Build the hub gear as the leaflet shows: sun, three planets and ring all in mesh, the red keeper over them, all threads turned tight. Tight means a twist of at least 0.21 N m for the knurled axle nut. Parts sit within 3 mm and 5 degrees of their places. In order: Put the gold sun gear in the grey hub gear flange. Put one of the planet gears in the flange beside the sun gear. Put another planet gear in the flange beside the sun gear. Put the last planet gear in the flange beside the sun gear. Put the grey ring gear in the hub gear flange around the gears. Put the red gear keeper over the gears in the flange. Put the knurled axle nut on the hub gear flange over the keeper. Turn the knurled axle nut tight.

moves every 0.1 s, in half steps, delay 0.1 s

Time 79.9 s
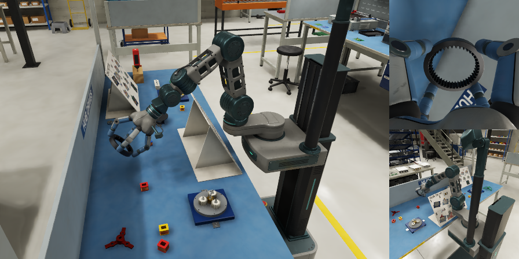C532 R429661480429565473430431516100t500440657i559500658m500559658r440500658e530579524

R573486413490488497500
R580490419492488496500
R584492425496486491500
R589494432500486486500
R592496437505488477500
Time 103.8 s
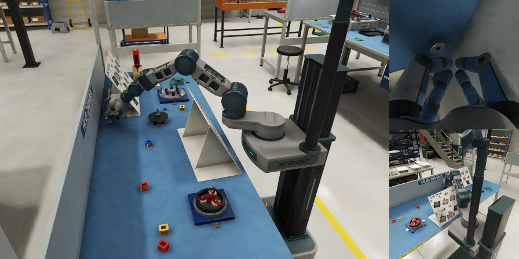C532 R382685588429566523437425521014t500483658i516500657m500516658r484500658e490606558

hold
hold
R496512501496500491500
R494524502493500480500
R492526503493500480500
R496522501496500483500
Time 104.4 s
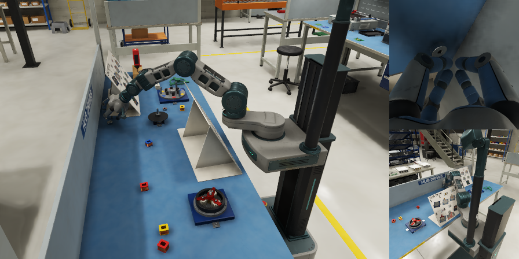C532 R382688588433571522432430523014t500483658i516500657m500516658r484500658e488609559

R500516500497500490500
R502512499
R508508494499500498500
R517504490498500497500
R527502483498500494500
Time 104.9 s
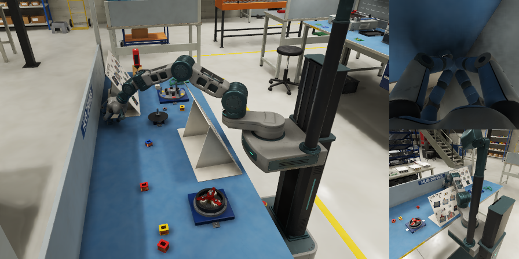C532 R382692588439577520427436524013t500484657i516500657m500516658r484500658e486613560

R534500478498500494500
R539500475497500492500t500498501
R543500474496500491500
R545502473497500490500t500497501
R546502472497500490500
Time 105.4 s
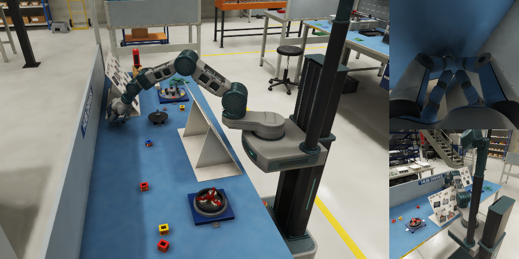C532 R391692582444581518423441526012t500485657i516500657m500516658r484500658e490605557

R545502470497500490500
R545502473496500491500
R543502471496500491500t500496502
R545502473497500490500
R546502472497500490500
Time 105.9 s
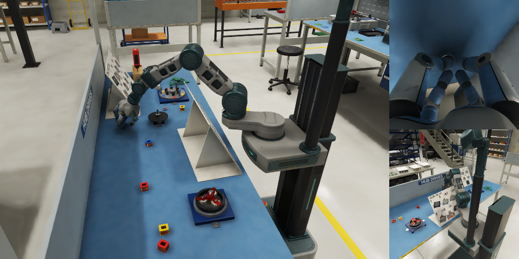C532 R403692575450585516419448527012t500485657i516500657m500516658r484500658e495598553

R545502473497500490500t500496502
R543504474496500491500t500495502
R539504475496500491500
R534504478497500492500
R526500481498500494500
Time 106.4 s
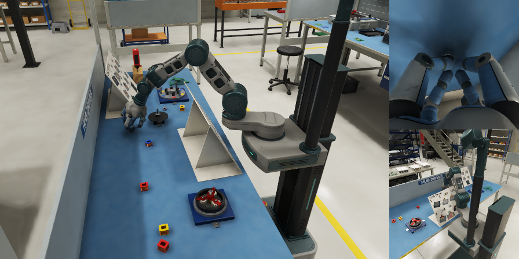C532 R415692568457589513415455528012t500485657i516500657m500516658r484500658e501592550

R515486490
R505466497t500495502
R498442501t500499500
R500422503500500497500t500503499
R500408503499500496500
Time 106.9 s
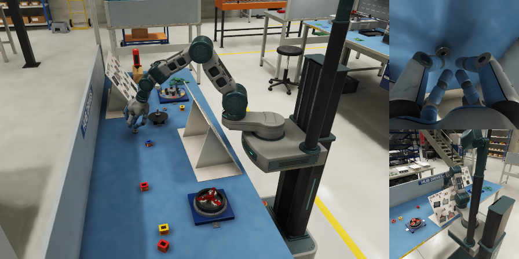C532 R419686565459591513414458529017t500480659i516500657m500516658r484500658e506588548

R498396501500498493500t500500499i503500500m500502500r498500500e526484506
R500390500499496488500e516492508
R500392500496494483500t500496500i504500500m500505500r495500500e501500504
R500398500494492477500i503500500r496500500e476516505
R502412499495490472500t500496500i505500500m500505500r495500500e453530506
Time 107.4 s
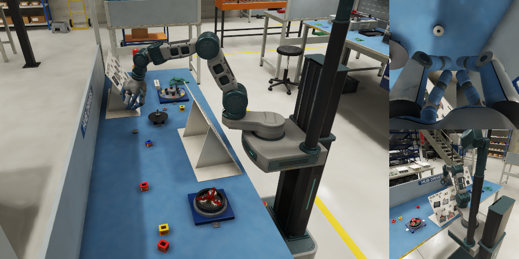C532 R419659565467594510410465527019t500480658i519500657m500519658r481500658e511585549

R503448500495490476500
R502482499496492481500
R493498497496494483500i501500500e451540490
R491500494495494486500e445548478
R503514498497494485500t500497500i502500500m500503500r497500500e455552471
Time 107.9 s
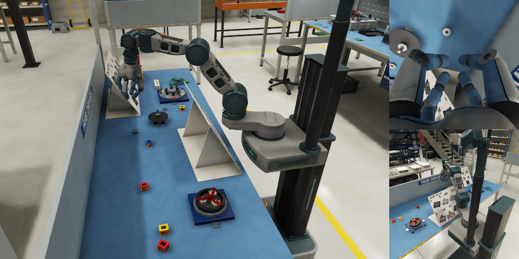C532 R420646565485599504403484521028t500477658i524500657m500523658r476500658e500593549

R511552502496492481500
R512590503495492479500t500496500i504500500m500504500r496500500e470550492
R502606503495494486500t500497500e465566468
R499608498498498494500t500496500i505500500m500505500r495500500
R503610493
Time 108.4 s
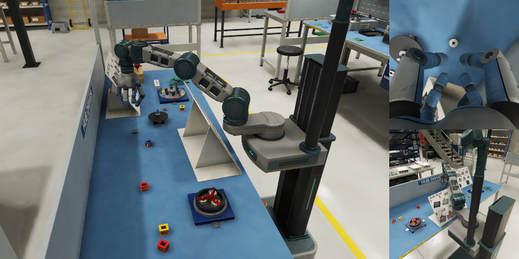C532 R421661565499600499401500515036t500472658i527500657m500527658r473500658e489608544

R504604502t500495500i505500500m500505500r495500500
R501588504
R496492498500500500500
hold
hold
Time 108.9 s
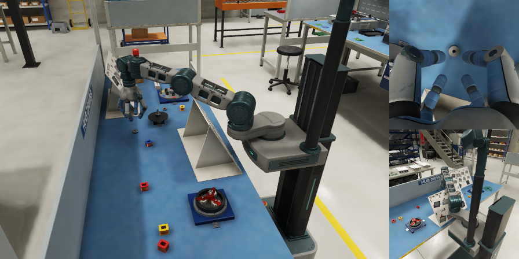C532 R421675565499600499401500515048t500466658i533500658m500533658r467500658e486621539

hold
hold
R500498500
R501492502
R504486502
R507486503
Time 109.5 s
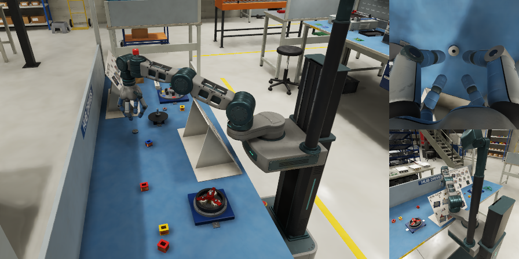C532 R422673565500600499401500515048t500466658i533500658m500533658r467500658e487620539

hold
hold
hold
R498500501
R500500500
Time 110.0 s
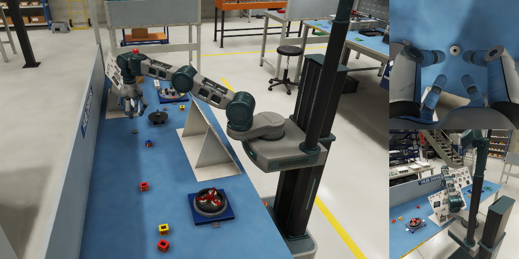C532 R422672565500600499401500515048t500466658i533500658m500533658r467500658e488618539

R498502501
R493506505502500499500
R487514509503500498500
R484520509506500498500e497468520
R486524508e501464526
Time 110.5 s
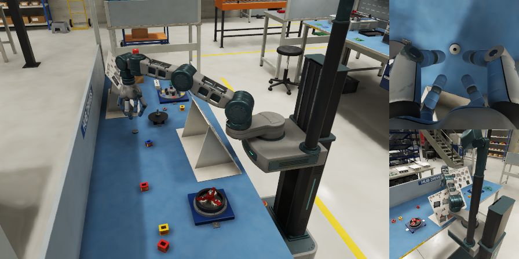C532 R421673566501600500401501515048t500466658i533500658m500533658r467500658e487616541

R491524504503500500500e505464531
R496526501e507466534
R503528493497500502500e514466534
R510524490e518468532
R513518491495500503500e516474526
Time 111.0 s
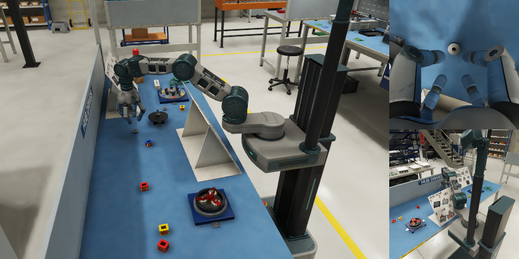C532 R419680566501600503401501515048t500466658i533500658m500533658r467500658e488607548

R510512493e513482518
R507506495
hold
hold
R500502500
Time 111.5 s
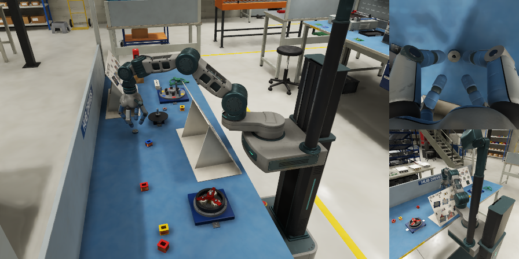C532 R421683565500600501401499515048t500466658i533500658m500533658r467500658e491603552

R500518500499500498500
R500538500
R500548500
R500546500
R500538500
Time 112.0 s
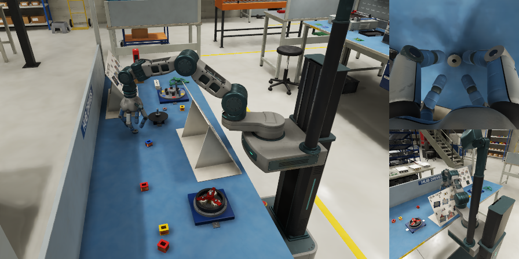C532 R421690565501600500401501515048t500466658i533500658m500533658r467500658e489605552

R500532500
R500518500
hold
hold
Rt500505500i495500500m500494500r506500500
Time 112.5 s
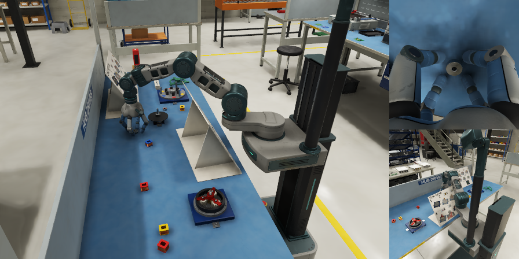C532 R421696565500600500401500515048t500466658i533500658m500533658r467500658e488607552

hold
Rt500505500i495500500m500494500r506500500
Rt500505500i495500500m500494500r506500500
Rt500505500i495500500m500494500r506500500
Rt500505500i495500500m500494500r506500500
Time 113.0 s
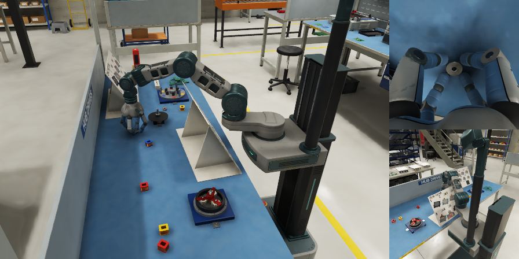C532 R421696565500600500401500515033t500474658i527500658m500526658r474500658e488607552

R500502500t500505500i495500500m500494500r506500500
Rt500503500i495500500m500499500r501500500
Rt500504498i494500497m500494497r507500497
Rt500509495i486500493m500485492r515500492
Rt500514492i479500488m500477487r523500487
Rt500515492i478500488m500477487r523500487
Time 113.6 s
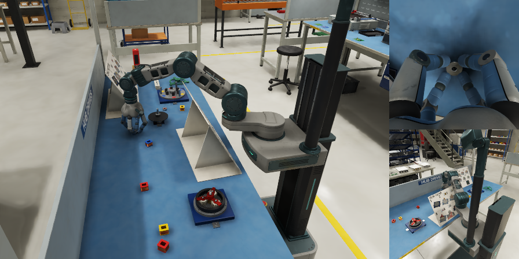C532 R421696565500600500401500515025t500478657i523500657m500522658r478500658e488607552

Rt500514493
Rm500478488r522500488
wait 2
R498466497500498503500
R496432488501494504500
R492420469502486513500
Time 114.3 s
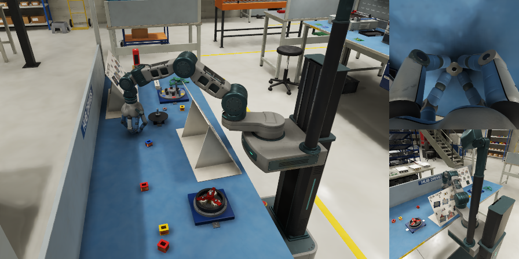C532 R421694564500600500401500514024t500478656i522500657m500521657r479500657e489606552

R490432451503478522500
R492448444504472527500
R498458445507472527500
R499468447507472527500
R499472444507470524500
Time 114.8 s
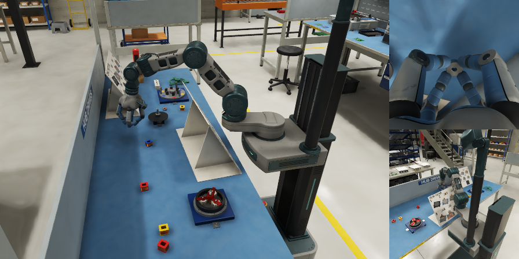C532 R419678553480598502402481495024t500478656i522500657m500521657r479500657e500592545

R503474446507470524500
R503476446507470524500
R505478445509470523500
R506482447509470523500
R506482447509468523500
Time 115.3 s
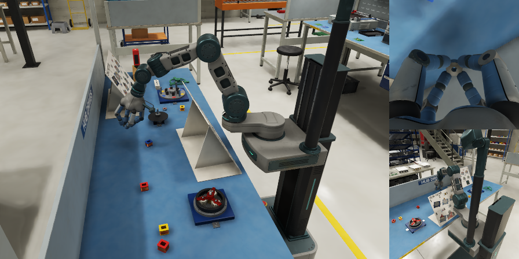C532 R419672540460592500413462469024t500478656i522500657m500521657r479500657e512584538

R508482445511468522500
R509484444513470522500
R510486446513470522500
R512486445512468521500
R513486446514470520500
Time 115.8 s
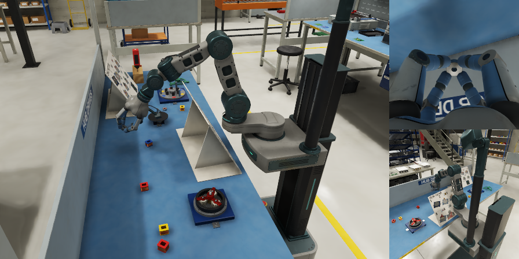C532 R420667524441581495437450440024t500478656i522500657m500521657r479500657e522580534

R514486444516470518500
R515488442516468518500
R517488444517468517500
R520490446519470516500
R521490443519468516500
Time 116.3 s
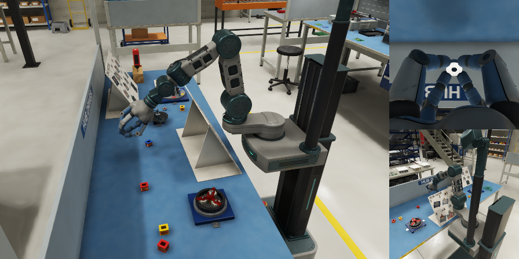C532 R424663509431571487466452419024t500478656i522500657m500521657r479500657e529579531

R523490442519468513500
R523490447521470512500
R525492445521468512500
R527490444521468509500
R529492447523468508500
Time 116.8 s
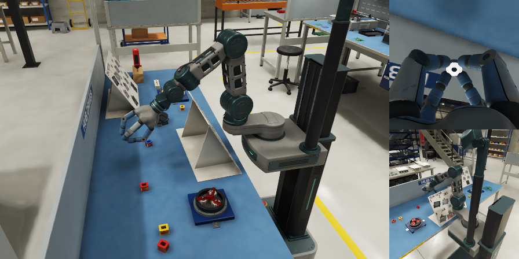C532 R430660494427565479497466406024t500478656i522500657m500521657r479500657e533578529

R529492447523468508500
R530494449521470509500t500513494i478501488r522501488
R534494451521470509500
R536496450523468508500
R537494452523468508500
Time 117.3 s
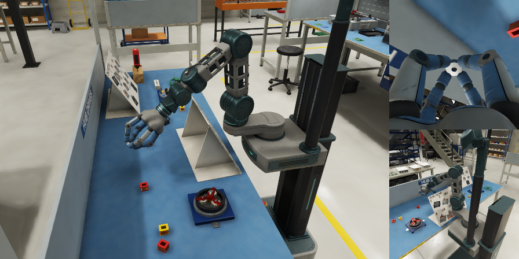C532 R438659480429564471527487405024t500478657i522500657m500521657r479500657e538577528

R538496453523468508500
R540496457521468509500
R541498458522468507500
R543498457523468505500
R543498457525468504500
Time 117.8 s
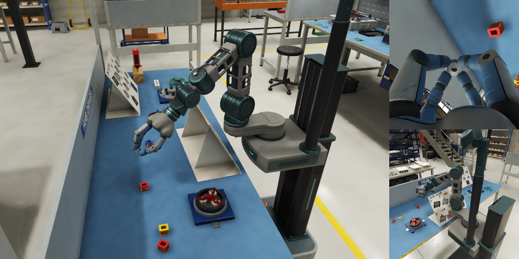C532 R449658468433566465554509416024t500478657i522500657m500521657r479500657e541577527

R544498461524470503500
R545500463524470500500
R545500463523468498500
R546500465523468498500
R546500467524468495500
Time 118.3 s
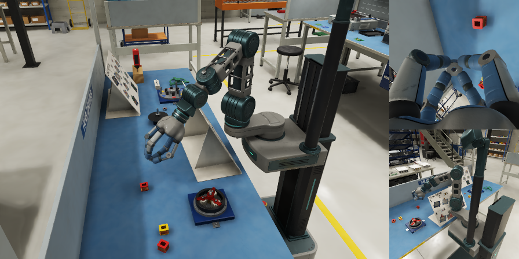C532 R461658457443573462575527439024t500478657i522500657m500521657r479500657e544577527

R546502467524468495500
R544502469524468495500
R546504472524470493500
R549504472524470493500
R545504473521470492500
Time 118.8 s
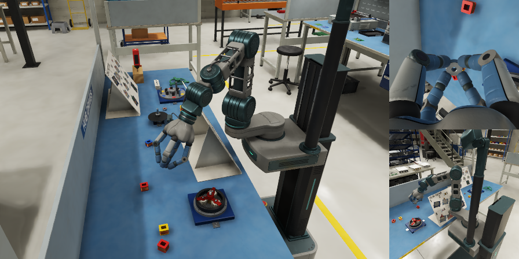C532 R473659449457583465589534470024t500478657i522500657m500521657r479500657e544577524

R527502483514480495500
hold
hold
hold
hold
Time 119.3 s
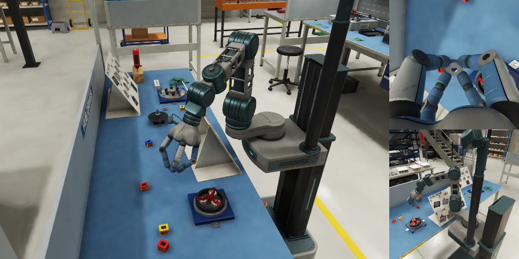C532 R480659446464588468593533487024t500478657i522500657m500521657r479500657e543577521

R520502490509488496500
R540506481519474492500
R549508475522468489500
R547508476522470489500
R548508478523470488500t500512495i478501488r522501488
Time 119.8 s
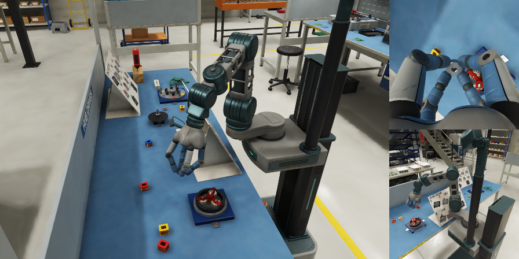C532 R488661442475593474596528507024t500478657i522500657m500521657r479500657e542577517

R551510478522468487500i477501488r522501488
R552514480522468487500i477501487r522501488
R552516483522470487500
R554520483521470485500
R554524486520472486500
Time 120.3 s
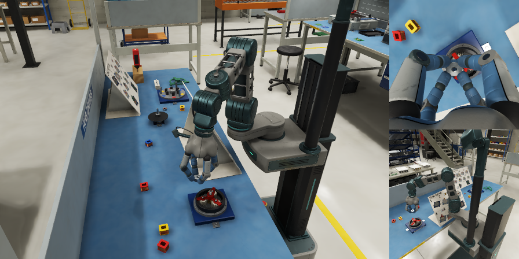C532 R502664437491599489591512538024t500478657i522500657m500521657r479500657e540579507

R545534495516478488500
R536538499511484492500
R520526500507492495500
R508510501
hold
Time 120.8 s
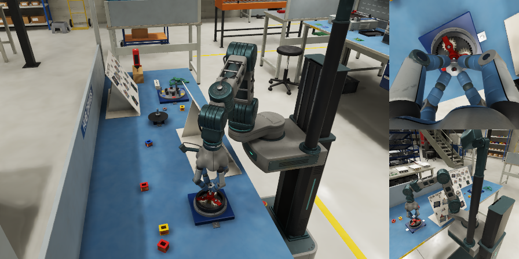C532 R511672436500600500585500553024t500478657i522500657m500521657r479500657e539581498

hold
hold
R497502500500486500500
R498504501500474500500
R500504500500468500500
R500504500500468500500
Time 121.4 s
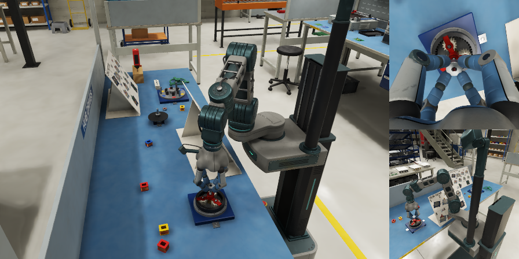C532 R511673436500600500580500560024t500478657i522500657m500521657r479500657e538581498

R500506500500468500500
R500506500500470500500
R500508500500480500500
R500512500
R500514503
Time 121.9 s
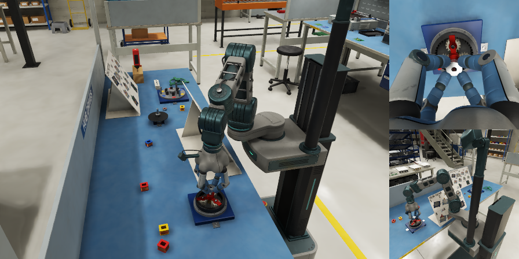C532 R511674436500600500561500579024t500478657i522500657m500521657r479500657e537582498

R498514501
R500514500
R500514500
hold
hold
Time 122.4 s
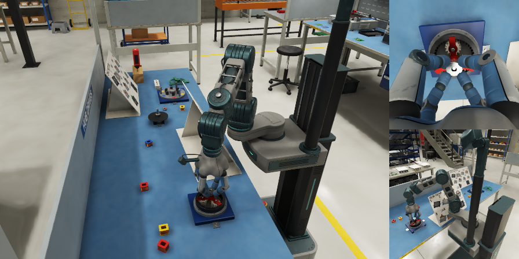C532 R511678436500600500561500579024t500478657i522500657m500521657r479500657e537582496

hold
R498502501500516500500
R498504501500538500500
R498504501500570500500
R500504500500596500500
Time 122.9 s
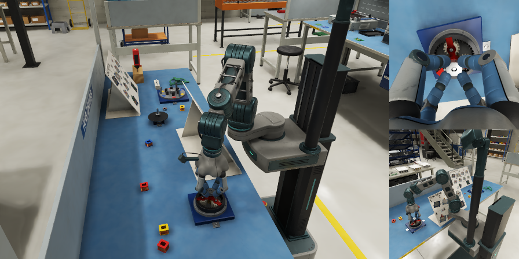C532 R511678436500600500575500567024t500478657i522500657m500521657r479500657e537582496

R500504500500608500500
R498502501500612500500
R498502501502612499500
R498504501502612499500
R498504501500612500500
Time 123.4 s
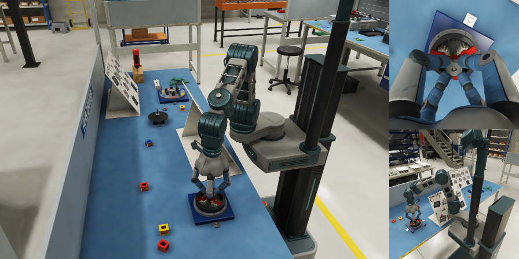C532 R511678436500600500597500476024t500478657i522500657m500521657r479500657e539581495

R500502500500612500500
R500502500500612500500
R501502502502612499500i478501487m499478488r522501488
R501502502502612499500i478501487m499478488r522501488
R501502502500612500500i478501488m499478489r523501488e517498486
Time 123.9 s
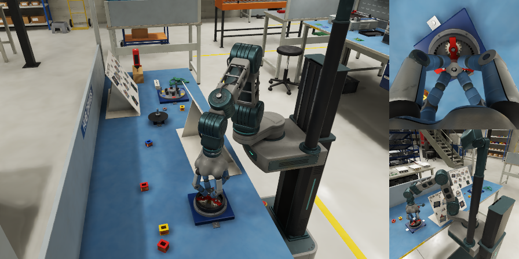C532 R511678436500600500530500405024t500478657i522500657m500521657r479500657e542581493

R501502502500612500500i478501488m499478488r523501488
R501502502500612500500i478501488m499478488r522501488
R501502502500610500500i478501488m499478488r523501488
R501502502500610500500i478501488m499478488r523501488
R500502500499610498500i478501488m499478488r523501488
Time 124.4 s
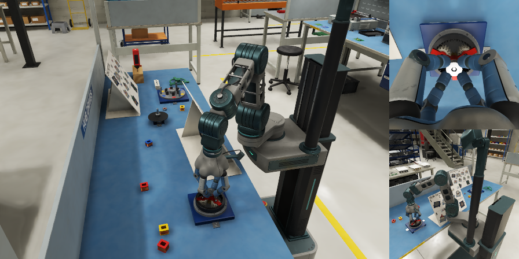C532 R511678436499600500435499424024t500478657i522500657m500521657r479500657e546580491

R500502500499610498500i478501488m499478488r523501488
R500502500500610500500i478501488m499478488r522501488
R500502500500612500500i478501488m499478488r522501488
R500502500500612500500i478501488m498478488r523501488
R500502500500610500500i478501488m498478488r523501488
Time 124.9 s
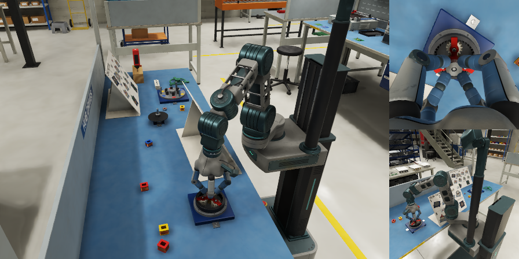C532 R511678436500600500401500515024t500478657i522500657m500521657r479500657e549580488

R500502500500610500500i478501488m498478488r523501488
R500502500500610500500i478501488m498478488r523501488
R500502500500612500500i478501488m498478488r523501488
R500502500498612501500i478501488m498478488r523501488
R500502500498610501500i478501488m498478488r523501488
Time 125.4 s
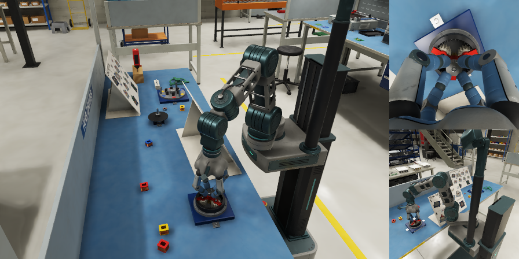C532 R511679436500600500461500592024t500478657i522500657m500521657r479500657e552580485

R500502500500602500500t500509496i483501492m499483492r517501492
R500502500500566500500t500503499i494500498m500494498r506500498
R500502500501526502500t500499500i501500500m500501500r499500500
Rt500497500i503500500m500503500r497500500
Rt500495500i505500500m500505500r495500500
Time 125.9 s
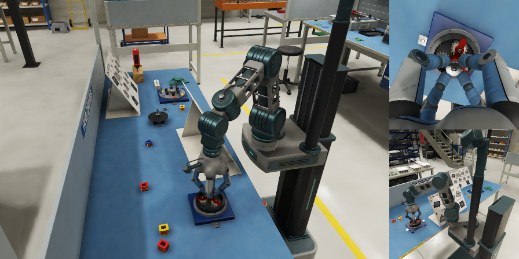C532 R511678436500600500519500598026t500477657i523500657m500522657r478500658e555581484

Rt500483500i518500500m500518500r481500500
Rt500481500i520500500m500521500r479500500
Ri515500500m500516500
Rr493500500
hold
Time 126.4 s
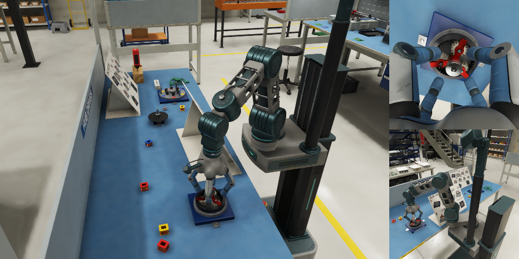C532 R511679436500600500519500598068t500456657i543500657m500543658r456500658e555581484

R498500504
R493502527
R489506550
R492504540
hold
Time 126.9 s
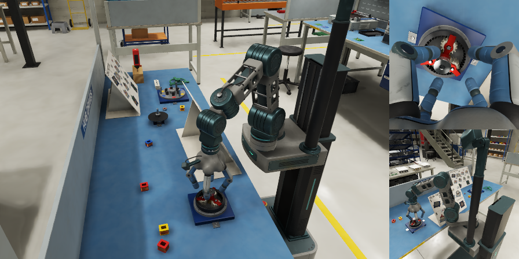C532 R510680443500600500519500598070t500455657i545500657m500545658r456500658e555580487

Rt500501500
Rt500502500
hold
R497500512
R492500533t500502500
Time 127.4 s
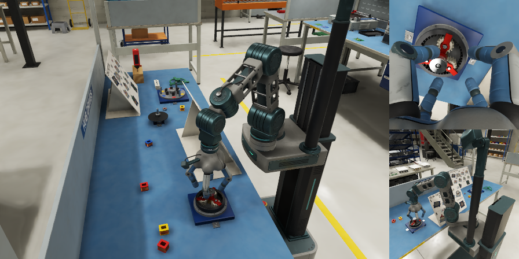C532 R510680443500600500519500598071t500454657i545500657m500545658r456500658e555580487

R499500547t500503500
R518502549t500506500
R538502532t500507499
R551500510
R547500484
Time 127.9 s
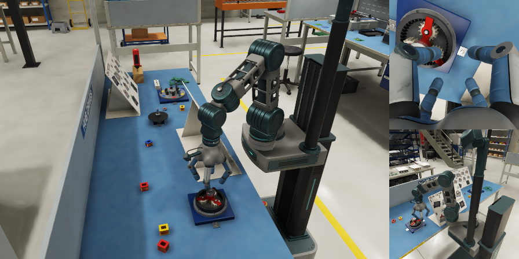C532 R512680453499600500521500598066t500459657i545500657m500545658r456500658e559578493

R533502464
R509502454t500496501
R486502453t500493501
R463502465t500490502
R446502487t500489502
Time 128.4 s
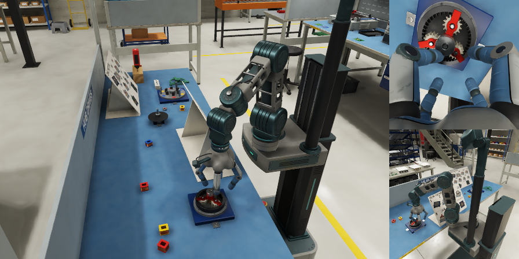C532 R518680444500600501517499598064t500461656i545500657m500545658r456500658e561578490

R443500516t500493501
R461500538
R489500547t500504500
R515500546t500506500
R536500530t500508499
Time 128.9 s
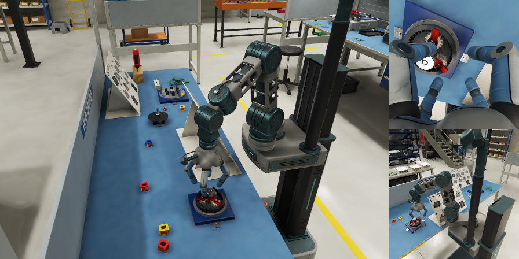C532 R508680450499600500520500598078t500448659i545500657m500545658r456500658e556579490

R553500509t500508499
R553502482t500504499
R535502460t500499500
R511502453
R485502454t500493501
